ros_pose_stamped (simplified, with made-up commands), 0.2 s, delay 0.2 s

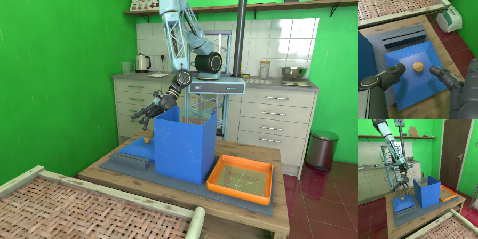R 630 -254 107, 49 -46 -74, -64 -77 5, 55, tips 0 -42 176, 30 118 163, 0 37 178, -30 124 157. Camera 1532 -20 470, -94 -11 -33, -12 99 0
pose: {position: {x: 0.6297, y: -0.2544, z: 0.1074}, orientation: {x: 0.880, y: -0.310, z: 0.329, w: 0.146}}
gripper: {position: 0.0550}
thumb: {thumb_x: 0.0000, thumb_y: -0.0415, thumb_z: 0.1755}
index: {index_x: 0.0303, index_y: 0.1181, index_z: 0.1627}
middle: {middle_x: 0.0000, middle_y: 0.0368, middle_z: 0.1776}
ring: {ring_x: -0.0303, ring_y: 0.1243, ring_z: 0.1570}

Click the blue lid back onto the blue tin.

pose: {position: {x: 0.6302, y: -0.2547, z: 0.1060}, orientation: {x: 0.880, y: -0.311, z: 0.329, w: 0.146}}
gripper: {position: 0.0542}
thumb: {thumb_x: 0.0000, thumb_y: -0.0394, thumb_z: 0.1757}
index: {index_x: 0.0303, index_y: 0.1248, index_z: 0.1567}
middle: {middle_x: 0.0000, middle_y: 0.0359, middle_z: 0.1778}
ring: {ring_x: -0.0303, ring_y: 0.1244, ring_z: 0.1568}
